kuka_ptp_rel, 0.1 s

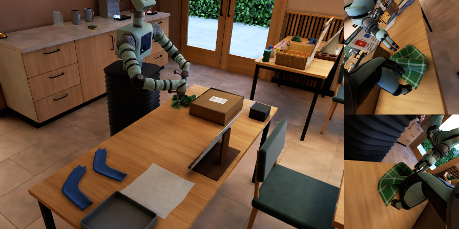R joints 42 49 -50 90 117 -80 -51, 422 -171 51, 0 0 -100, -26 97 0, 33, tips 13 16 105, 18 62 105, 3 62 105. L joints 37 29 -52 103 67 -71 11, 398 2 51, 0 0 -100, -34 94 0, 32, tips 13 -17 104, 18 -62 105, 4 -62 105. Torso joints 263. Base. Camera 932 -1863 968, -27 82 -50, 94 33 2

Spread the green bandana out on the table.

R: PTP_REL {A1 -0.41, A2 -0.05, A3 -0.01, A4 0.01, A5 -0.31, A6 0.26, A7 -0.31}
R: GRIP(32.7)
L: PTP_REL {A1 -0.17, A2 -0.23, A3 -0.13, A4 -0.44, A5 -0.32, A6 0.39, A7 -0.35}
L: GRIP(32.6)
